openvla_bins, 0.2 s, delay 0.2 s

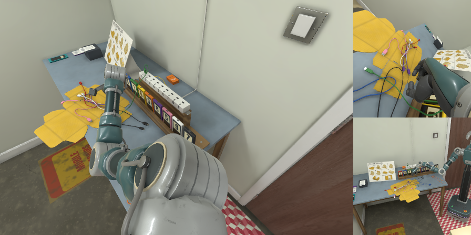R -315 -86 810, 5 61 79, -77 -48 42, 8, tips 17 31 106, 18 63 108, 7 44 74, -10 40 66, -21 39 59. Base. Head -85 48. Camera 1471, 0 -67 -74

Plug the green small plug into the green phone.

120 150 136 104 113 139 21 128 128 128 128 128 128 128 128 128 128 128 128 128 128 128 128 128 128 128 128
